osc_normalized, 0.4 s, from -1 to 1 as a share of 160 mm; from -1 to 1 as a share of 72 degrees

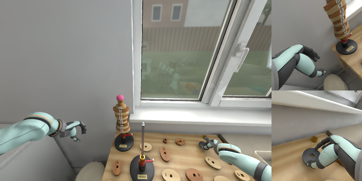R 568 -433 40, 43 28 -86, 56 -83 0, 27, tips 13 12 105, 14 65 106, 5 38 53. L 461 299 224, 0 -21 -98, -100 -1 0, 34, tips 13 -16 104, 18 -63 105, 4 -63 105. Base. Head 3 18. Camera 163 4 628, 90 5 -43, 5 -100 -1

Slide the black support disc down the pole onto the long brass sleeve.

[-0.021, 0.277, 0.355, -0.001, -0.006, 0.121, 0.70, 0.003, 0.068, -0.025, 0.004, -0.064, -0.030, 0.000, 0.000, 0.000, 0.000, 0.000, 0.000, 0.000, 0.000, 0.000, 0.16, 0.000, 0.000, 0.000, 0.000, 0.000, 0.000, 0.000, 0.000, 0.000, 0.000, 0.000, 0.000, 0.000, 0.000]
